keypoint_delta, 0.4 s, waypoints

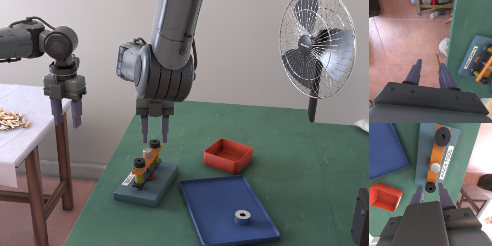R -62 586 1168, 0 100 0, -100 0 -8, 40. L -290 549 1178, 0 100 0, 96 0 -29, 44. Base. Camera 702, 1 42 91, 100 -3 0

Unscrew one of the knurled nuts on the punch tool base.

R500514499501499500501499500 L500500500500500500500500500
